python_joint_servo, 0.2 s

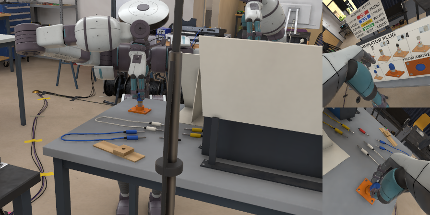R joints 149 33 -82 128 -92 101 -75, 571 10 79, -19 4 -98, 96 -18 -19, 15, tips 23 39 153, 34 74 155, 8 76 154. L joints 146 85 -48 120 98 -108 36, 500 448 288, 1 0 -100, -100 0 -1, 119, tips 22 14 152, 30 -130 154, 6 -130 154. Torso joints 194. Base. Camera 2045 73 515, -95 2 -32, 1 100 3
right.servo_j([2.600, 0.570, -1.438, 2.234, -1.607, 1.759, -1.316])
right.gripper.move(0.015)
right.move_thumb(0.023, 0.039, 0.153)
right.move_index(0.034, 0.074, 0.155)
right.move_middle(0.008, 0.076, 0.154)
left.servo_j([2.543, 1.483, -0.841, 2.097, 1.717, -1.881, 0.624])
left.gripper.move(0.119)
left.move_thumb(0.022, 0.014, 0.152)
left.move_index(0.030, -0.130, 0.154)
left.move_middle(0.006, -0.130, 0.154)
torso.move(0.194)
base.move(0.000, 0.000, 0.000)

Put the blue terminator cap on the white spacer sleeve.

right.servo_j([2.576, 0.580, -1.428, 2.193, -1.561, 1.747, -1.354])
right.gripper.move(0.001)
right.move_thumb(0.025, 0.058, 0.147)
right.move_index(0.032, 0.063, 0.151)
right.move_middle(0.008, 0.067, 0.150)
